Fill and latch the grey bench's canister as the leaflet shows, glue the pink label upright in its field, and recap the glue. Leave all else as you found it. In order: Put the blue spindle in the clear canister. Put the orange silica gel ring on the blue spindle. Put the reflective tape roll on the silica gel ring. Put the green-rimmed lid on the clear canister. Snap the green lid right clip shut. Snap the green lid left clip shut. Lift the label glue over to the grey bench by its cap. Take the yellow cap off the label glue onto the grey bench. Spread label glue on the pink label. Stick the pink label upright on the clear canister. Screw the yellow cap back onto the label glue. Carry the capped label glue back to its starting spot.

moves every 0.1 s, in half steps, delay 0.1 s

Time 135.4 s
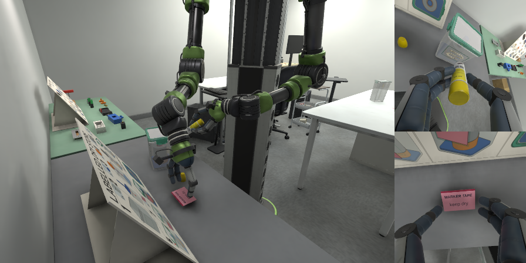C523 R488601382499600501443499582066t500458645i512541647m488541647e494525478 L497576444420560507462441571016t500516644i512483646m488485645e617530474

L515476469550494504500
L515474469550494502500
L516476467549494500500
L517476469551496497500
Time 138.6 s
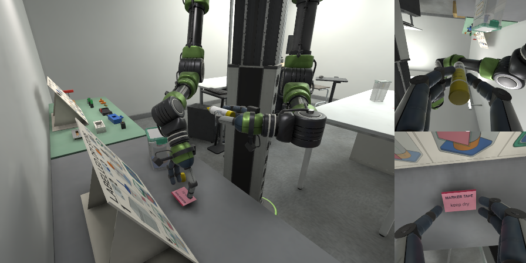C523 R488601382499600501443499582066t500458645i512541647m488541647e494525478 L520548401443502582418502443016t500516644i512483646m488485645e592532447

L520476466539502467500
L520478466539502467500
L520478466539502467500
L521478468539502467500
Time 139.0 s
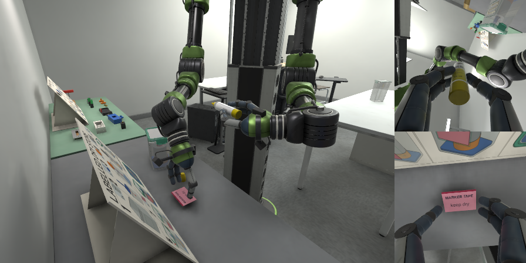C523 R488601382499600501443499582066t500458645i512541647m488541647e494525478 L523544395444494582420529447016t500517644i512483646m488485645e591531441

L520476466539502467500
L519476468539502467500
L519476468539504467500
L517478471536504470500
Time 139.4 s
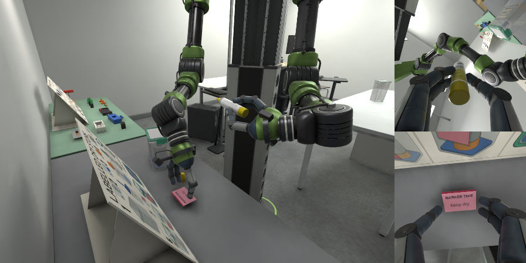C523 R488601382499600501443499582066t500458645i512541647m488541647e494525478 L526540389443486581427553457016t500517644i512483646m488485645e591530436

L516480475532504473500
L512484482526502479500
L509488487518502483500
hold
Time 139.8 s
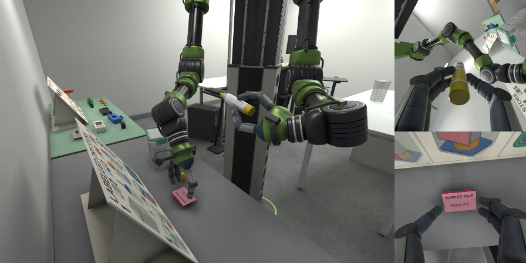C523 R488601382499600501443499582066t500458645i512541647m488541647e494525478 L529537384441480578437572471016t500517644i512483646m488485645e590528430

hold
hold
hold
hold
hold
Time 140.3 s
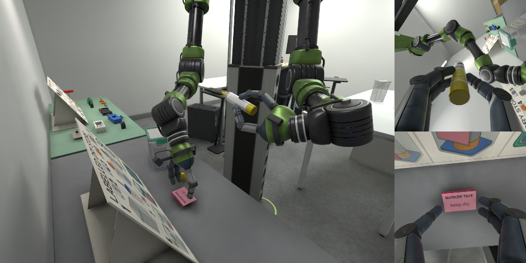C523 R488601382499600501443499582066t500458645i512541647m488541647e494525478 L529537383441479578439575474016t500517644i512483646m488485645e590528429

L499498502
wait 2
R499514504
R499528504500502502500
R500534506
R501530504
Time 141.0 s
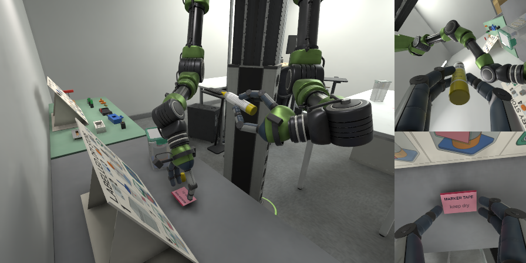C523 R488605382499600502443498582066t500458645i512541647m488541647e494525478 L529537383441479578439575474016t500517644i512483646m488485645e590528429

R501518504
R500510502
L499498504
hold
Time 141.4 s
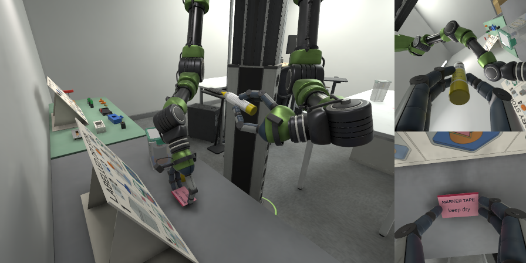C523 R488607382498600502444498583067t500458645i512541647m488541647e494524477 L529537383441479578439575474016t500517644i512483646m488485645e590528429

hold
hold
hold
hold
Rt500505500i500495500m500495500
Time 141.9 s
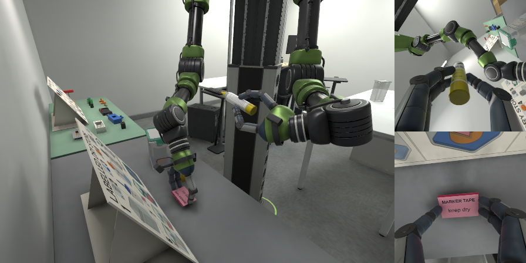C523 R488607382498600502444498583067t500457645i512541646m488541647e494524477 L529537384441479578439575474016t500517644i512483646m488485645e590528429

hold
Rt500505500i500495500m500500499 Lt500482493m500515494
Rt500505500i500501500m500501500
Rt500505500
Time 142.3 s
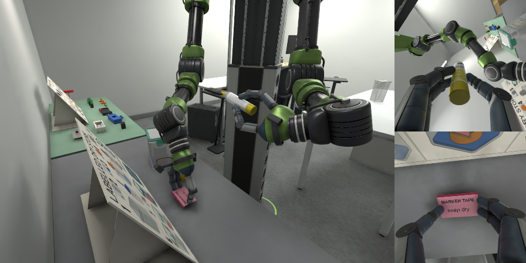C523 R488607382498600501444498583060t500462645i512539647m488540646e494524477 L529537384441479578439575474016t500517644i512483646m488485645e590528429

Rt500505500
Rt500501500i500499500m500499500
Rt500503500i500495500m500495500
Rt500505499i500493499m500493499
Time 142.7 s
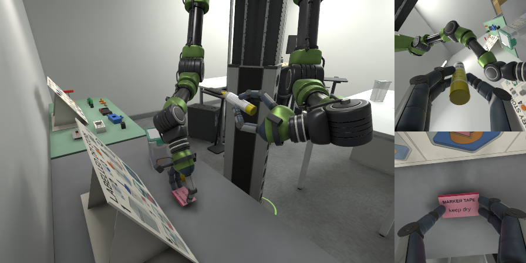C523 R488607382498600501444498583060t500464645i512540647m488541647e494524477 L529537383441479578439575474016t500517644i512483646m488485645e590528429

Ri500495499m500495499
R499500502t500507499i500495500m500495500
R499498502i500494500m500495500
hold
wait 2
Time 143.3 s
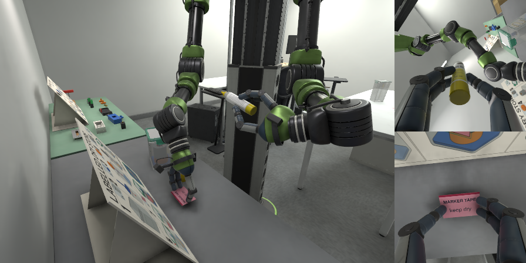C523 R488607382498600502444498583054t500466645i512537647m488537647e494524477 L529537383441479578439575474016t500517644i512483646m488485645e590528429

R500498502
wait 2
Rt500505499i500495499m500496499
Rt500504500i500496500m500497500
R500496502
Rt500503500i500497500m500498500
hold
R499494502
R499492502
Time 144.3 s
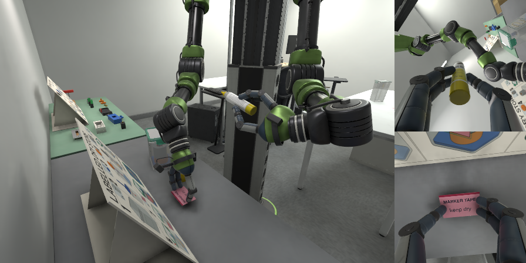C523 R488607382498600502444498583054t500466645i512537647m488537647e494524477 L529537384441479578439575474016t500517644i512483646m488485645e590528429

R499490502
R500492502t500502500
hold
hold
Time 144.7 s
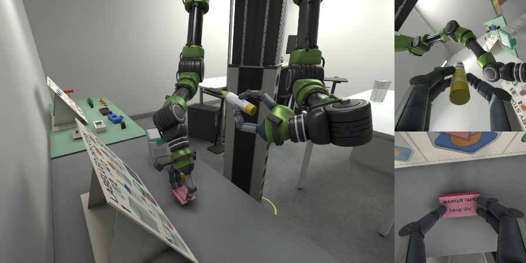C523 R488606382498600502444498583054t500466646i512537647m488537647e494525477 L529537384441479578439575474016t500517644i512483646m488485645e590528429

hold
R499478502
R499460504498500500500
R500456506491498504500
R498464509482494511500
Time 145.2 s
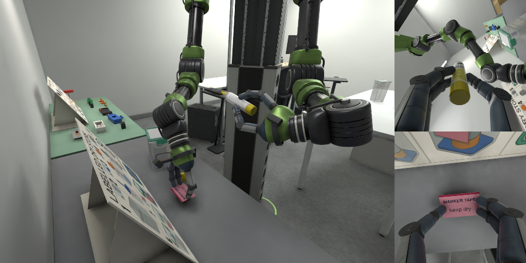C523 R488601382498600500444499583054t500465646i512537647m488537647e495526479 L529537383441479578439575474016t500517644i512483646m488485645e590528429

R498478515472492520500
R492484518463492526500
R490488525460492529500
R488490528458494529500
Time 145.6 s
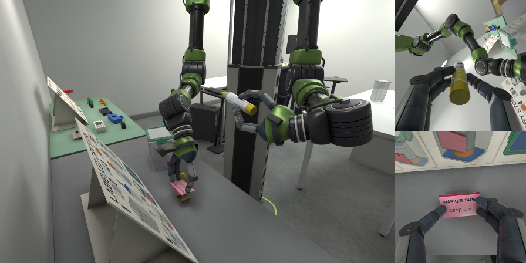C523 R487599383488598486440504580055t500465646i512537647m488537647e497529488 L529537384441479578439575474016t500517644i512483646m488485645e590528429

R488492532458494529500
R486494534458496529500
R487494536458498529500
R487494536458500529500
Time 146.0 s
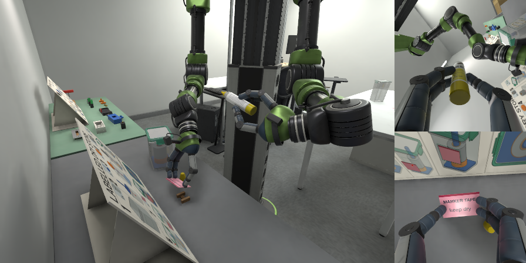C523 R485597388472588461436513576055t500465646i512537647m488537647e500533507 L529537384441479578439575474016t500517644i512483646m488485645e590528429

R489492538456502532500
R489492540459504533500
R492490543459508535500i500498499
R496488542463508532500
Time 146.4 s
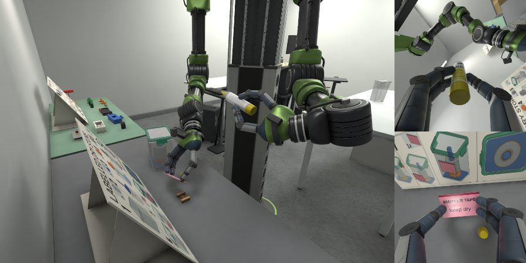C523 R483596393457571444435518573054t500465646i512536647m488537647e502533520 L529537384441479578439575474016t500517644i512483646m488485645e590528429

R499490537470508526500m500499500
R501492529480506519500
R505492519485504514500
R508492515488504511500 L500498502
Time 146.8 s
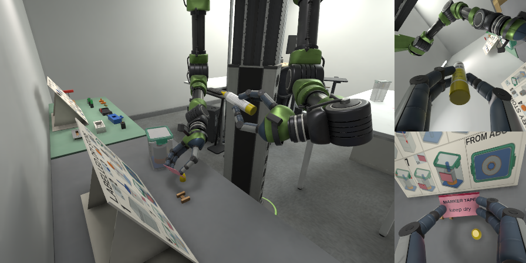C523 R482594398447558437435520573054t500465646i512537646m488537647e501533525 L529537384441479578439575474016t500517644i512483646m488485645e590528429

R508494515490506511500
R504496516492508510500
R504496517493508512500
R514496530488512518500
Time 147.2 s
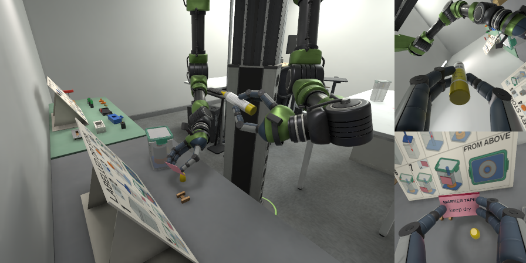C523 R483593400441550436436520574054t500465646i512537646m488537647e501532527 L529537384441479578439575474016t500517644i512483646m488485645e590528429

R526496545484516527500 Lt500481492m500514495
R539500562482522534500
R545504579483528537500
R541512597488530540500
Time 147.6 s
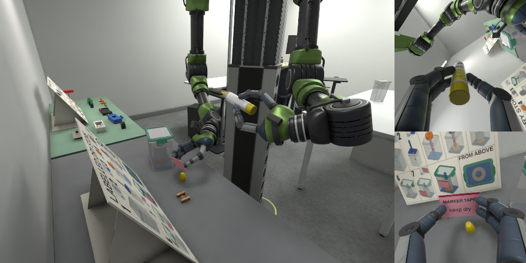C523 R487593406430537438440518578054t500465646i512537646m488537647e499532528 L529537384441479578439575474016t500517644i512483646m488485646e590528429

R532516611492532541500
R512520627496532540500
R493518634497534538500
R475518630501532535500
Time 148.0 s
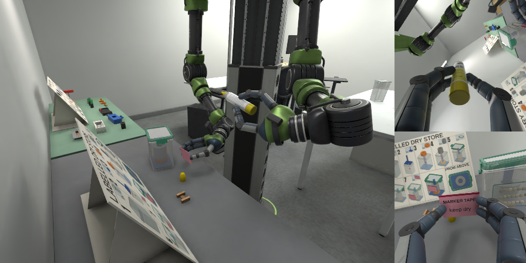C523 R491595424415517450451509587054t500465646i512537646m488537647e496532525 L529537383441479578439575474016t500517644i512483646m488485646e590528429

R467514620502528531500
R467512597502522524500
R473508573502516518500
R485504545501510510500
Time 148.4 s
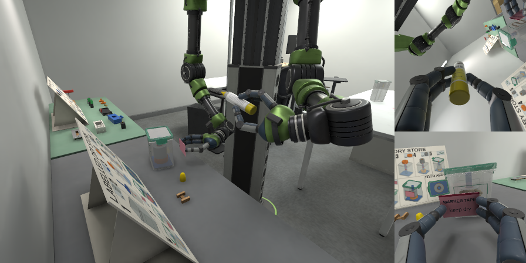C523 R486597444407502463463501593054t500465646i512537646m488537647e494532524 L529537384441479578439575474016t500517644i512483646m488485646e590528429

R491502523
hold
R499500504
R500500502500502500500
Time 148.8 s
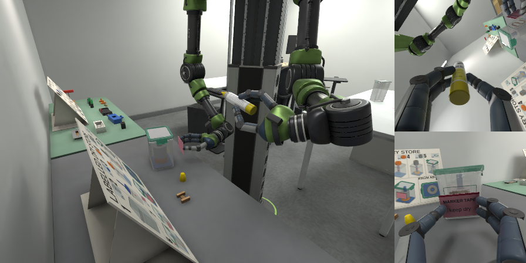C523 R485597446406500465465500594054t500465646i512537646m488537647e493532524 L529537384441479578439575474016t500517644i512483646m488485646e590528429

hold
hold
R487500499497500505500
R472500495495500512500
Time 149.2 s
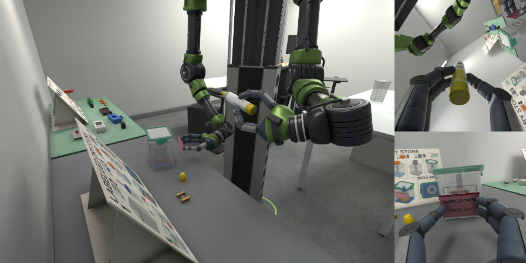C523 R485598446406500466466500594054t500465646i512537646m488537647e494532524 L529537384441479578439575474016t500517644i512483646m488485646e590528429

R459502492494500516500
R454502489494500518500
R458502490495500514500
R465500492
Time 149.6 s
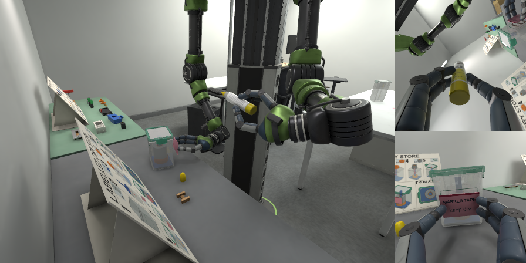C523 R478598445406490466466500594054t500465646i512537646m488537647e497533522 L529537384441479578439575474016t500517644i512483646m488485646e590528429

R474500494
R480500495
R487500497
R489500499
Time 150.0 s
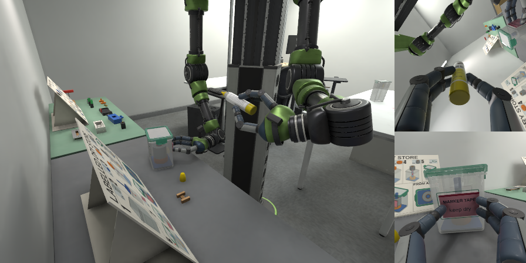C523 R474598444406489466466500594054t500466646i512537646m488537647e498533522 L529537384441479578439575474016t500517644i512483646m488485646e590528429

hold
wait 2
R498498500
hold
hold
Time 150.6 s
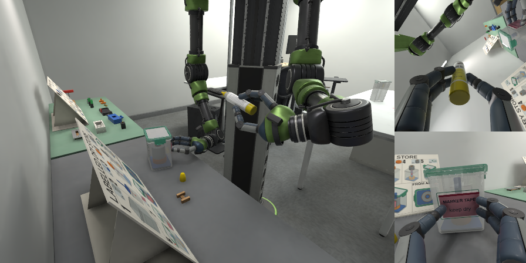C523 R474598443407489466466500594054t500466646i512537646m488537647e498533522 L529537384441479578439575474016t500517644i512483646m488485646e590528429

hold
hold
R500498502501500496500 Li500518493m500514494
R502496500502500491500
R502496500505498486500
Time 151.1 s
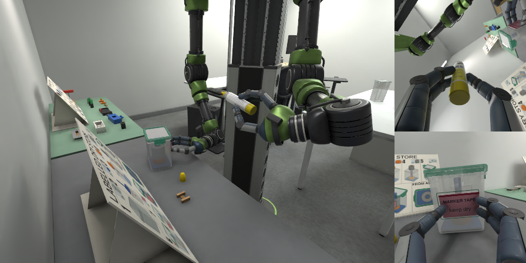C523 R473598443406489466466500594054t500466646i512537646m488537647e498533522 L529537384441479578439575474016t500517644i512483646m488485646e590528429

R502496500506498484500
R500496500504498484500
R498496500503500489500
R496496499502500493500
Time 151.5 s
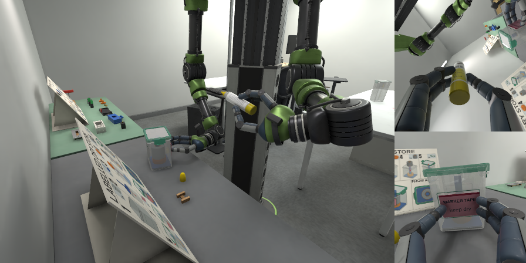C523 R474597443406497466466500594054t500466646i512537646m488537647e495532527 L529537384441479578439575474016t500517644i512483646m488485645e590528429

R494498500
hold
hold
hold
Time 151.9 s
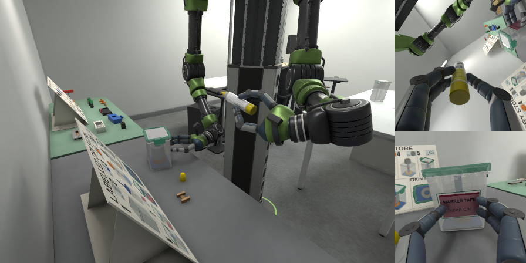C523 R473597442406501466466500594054t500466646i512537646m488537647e495532529 L529537384441479578439575474016t500517644i512483646m488485645e590528429

hold
hold
R500498500501500498500
R498498500501500496500
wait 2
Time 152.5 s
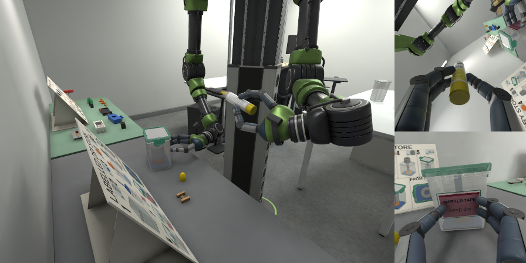C523 R473597442406502466466500594054t500466646i512537646m488537647e494532530 L529537384441479578439575474016t500517644i512483646m488485645e590528429

hold
R500498502
hold
R500498502500500498500
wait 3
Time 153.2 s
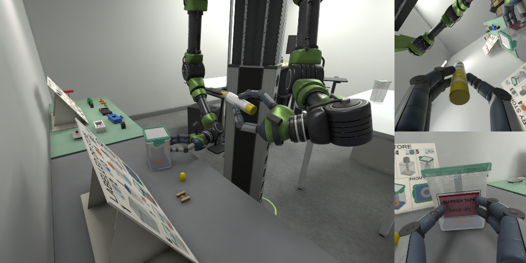C523 R472597442406503466466501594054t500466646i512537646m488537647e494532531 L529537384441479578439575474016t500517644i512483646m488485645e590528429

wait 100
R505500503
R507500504
R507500504
R505500505
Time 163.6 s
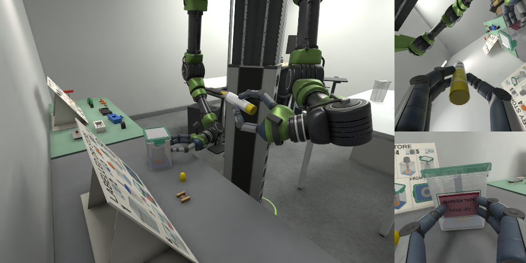C523 R473597442406503466466501594054t500466646i512537646m488537647e494532530 L529537384441479578439575474016t500517644i512483646m488485645e590528429

L500498502
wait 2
R502498501500500500500i500498500
Rt500499499i500499500m500500499
Rt500495500i500503501m500503500
Rt500492500i500505500m500504500
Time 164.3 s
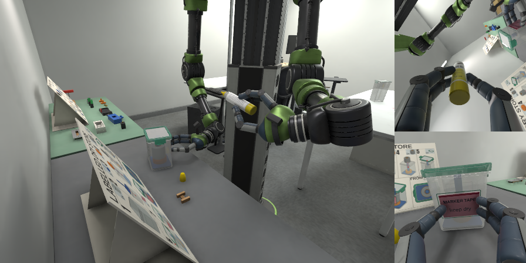C523 R474597443406503466465500594055t500465645i512537646m488537647e494532530 L529537383441479578439575474016t500517644i512483646m488485645e590528429

Rm500504500
Rt500495500i500505500m500503500
Rt500498500i500502500
R499500502
R503500503
